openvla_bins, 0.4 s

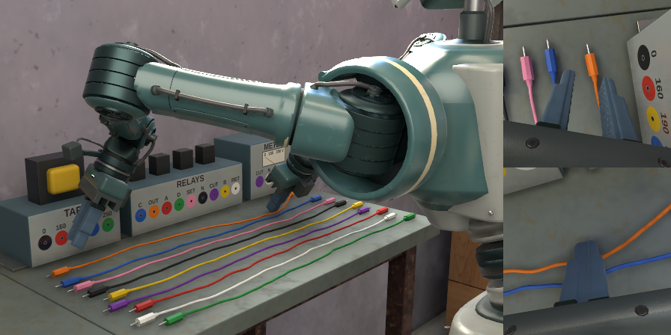R 48 83 1533, -43 69 59, 70 -16 70, 0. L -295 118 1194, -45 89 -1, -44 -22 87, 25. Base. Camera 1253, 0 -97 -24

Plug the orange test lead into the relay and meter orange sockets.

140 96 140 121 186 140 53 128 128 128 128 128 128 59 128 128 128
